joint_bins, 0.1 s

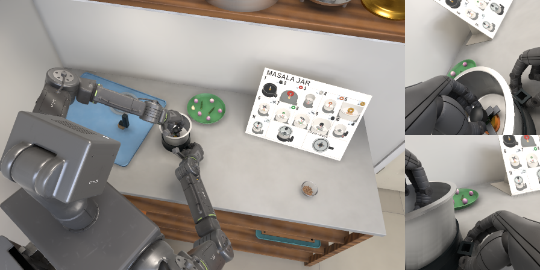R joints 29 5 -65 75 -11 -40 109, 524 131 23, 17 68 -71, 97 -25 0, 16, tips 13 23 104, 20 51 105, 6 52 105, -8 36 47, -18 35 43. L joints 73 52 -104 102 37 -45 66, 535 208 82, -2 1 -100, -98 18 2, 17, tips 13 -22 104, 20 -53 106, 4 -52 105, -8 -34 51, -17 -33 46. Torso joints 796. Base. Camera 43 -269 1082, 45 31 -83, 62 -78 5

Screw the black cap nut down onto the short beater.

128 128 128 128 128 128 128 4 128 128 128 128 128 128 128 128 128 128 128 128 128 128 128 140 124 111 121 173 144 75 6 128 127 127 128 129 127 128 129 127 128 128 127 128 128 128 128 128 128 128
